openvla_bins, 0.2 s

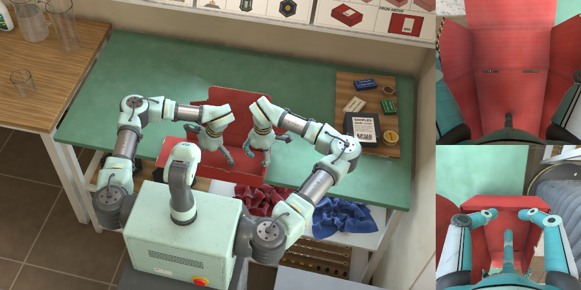R 151 38 1826, 3 61 79, -67 60 -43, 43, tips 0 -29 146, 23 15 145, -27 16 147. L -56 37 1909, -27 55 79, -25 -83 50, 142, tips 0 108 127, 93 -54 130, -96 -55 128. Base. Camera 1553, -1 -62 -79

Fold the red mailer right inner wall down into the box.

129 119 108 139 114 110 192 128 110 125 143 136 126 117 134 128 128 128 129 128 128 128 255 128 128 128 128 128 128 128 127 127 128 128 128
